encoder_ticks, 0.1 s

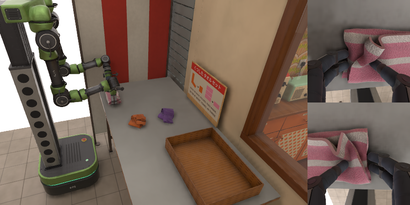R joints -3 -6 109 48 -94 104, 427 -100 800, 1 14 -99, -5 -99 -14, 36, tips 0 -28 146, 12 25 147, -12 26 147. L joints -2 -3 106 49 -99 99, 437 109 801, 0 -14 -99, -5 -99 14, 36, tips 0 28 145, 12 -27 147, -12 -25 146. Torso joints 606. Base. Camera 204 -1501 1713, 31 77 -55, 94 -35 4
2011,1980,3285,2593,982,3227,36,0,-28,146,12,25,147,-12,26,147,2026,2016,3252,2601,918,3171,36,0,28,145,12,-27,147,-12,-25,146,606,0,0,2048

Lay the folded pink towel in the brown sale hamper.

2011,1980,3282,2593,983,3226,17,0,-22,146,12,19,147,-12,21,147,2027,2017,3247,2603,917,3171,17,0,23,145,12,-22,147,-12,-21,146,605,0,0,2048
